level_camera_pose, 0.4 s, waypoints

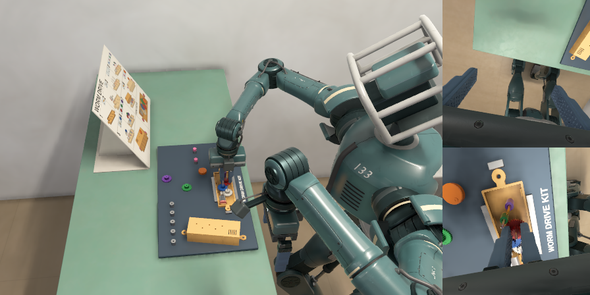R 39 999 979, 0 100 0, 99 0 12, 14. L 125 720 530, 0 100 0, -11 0 99, 110. Base. Camera 1047, 1 66 75, 100 -2 0
R510750495500600500599500512014 L531680383500600500489500599110 B500500500

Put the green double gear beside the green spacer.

R510747495500600500599500512027
